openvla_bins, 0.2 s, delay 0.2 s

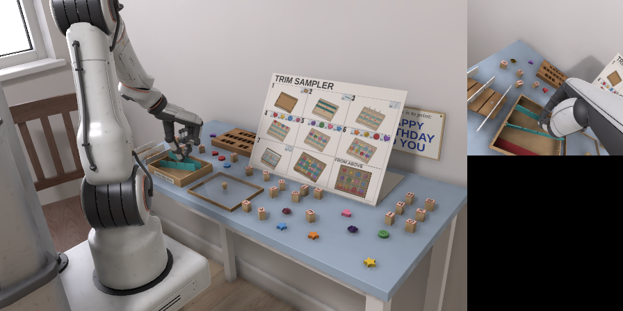R -157 -2 1358, 7 92 38, 77 -29 57, 0, tips 22 58 176, 23 76 178, 9 65 89, -14 60 80, -31 59 72. Base. Camera 623, -8 -90 -43

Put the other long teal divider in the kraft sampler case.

128 129 127 128 129 130 0 128 128 128 128 128 128 128 128 128 128 128 128 128 128 128 128 128 128
